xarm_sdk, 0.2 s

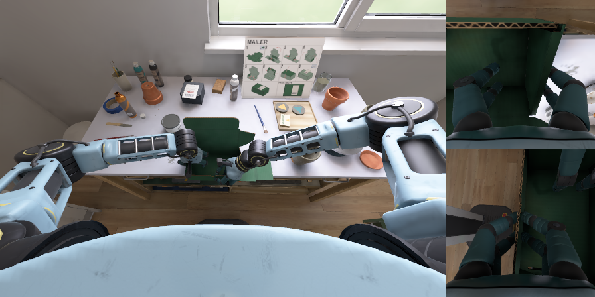R 330 15 792, -10 57 -82, 99 8 -6, 0, tips 18 -6 130, 19 6 129, -19 6 127, -19 -7 131. L 407 134 791, 19 6 -98, 0 100 7, 65, tips 18 40 131, 19 -41 131, -19 -41 131, -19 40 131. Base. Head 1 60. Camera 121 1 1394, 50 1 -86, 1 -100 0
right.set_servo_cartesian([329.5, 14.6, 791.9, -175.6, -34.9, 92.1])
right.set_gripper_position(0)
right.move_thumb(18.4, -6.1, 130.5)
right.move_index(18.6, 6.4, 129.5)
right.move_middle(-18.6, 5.8, 127.5)
right.move_ring(-18.6, -6.6, 130.5)
left.set_servo_cartesian([407.1, 133.6, 790.9, 176.1, 10.8, 179.2])
left.set_gripper_position(493)
left.move_thumb(18.5, 40.3, 131.3)
left.move_index(18.6, -40.6, 131.3)
left.move_middle(-18.6, -40.5, 131.4)
left.move_ring(-18.6, 40.0, 131.4)
base.move(0.0, 0.0, 0.0)
head.move(0.7, 59.6)

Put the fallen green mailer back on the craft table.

right.set_servo_cartesian([329.5, 14.5, 792.1, -175.8, -34.9, 92.2])
right.move_thumb(18.4, -7.1, 130.4)
right.move_index(18.6, 7.4, 129.5)
right.move_middle(-18.6, 6.8, 127.5)
right.move_ring(-18.6, -7.6, 130.5)
left.set_servo_cartesian([407.0, 133.7, 773.3, 176.2, 10.8, 179.6])
left.set_gripper_position(497)
left.move_thumb(18.5, 40.5, 131.3)
left.move_index(18.6, -41.4, 131.2)
left.move_middle(-18.6, -40.8, 131.4)
left.move_ring(-18.6, 40.2, 131.4)
